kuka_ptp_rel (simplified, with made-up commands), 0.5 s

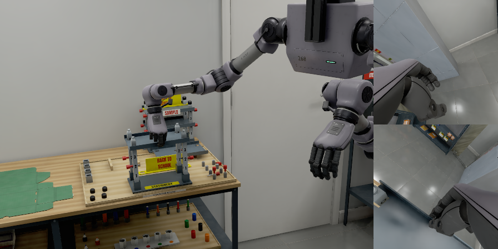R joints 9 48 81 64 -88 -76, 403 -556 1079, -12 -30 -95, 34 88 -32, 0, tips 15 39 124, 21 52 126, 5 52 124, -12 43 56, -28 40 51. L joints 13 12 127 11 -102 7, 480 310 1250, 0 1 -100, -100 0 0, 38, tips 15 -21 124, 23 -73 125, 5 -73 125, -13 -74 122, -34 -74 109. Torso joints 726. Base. Camera 1428 912 1738, -59 -74 -31, -77 63 -4

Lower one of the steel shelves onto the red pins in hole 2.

R: PTP_REL {A1 2.92, A2 -6.08, A3 -9.91, A4 -5.95, A5 3.40, A6 -7.07}
L: GRIP(37.7)
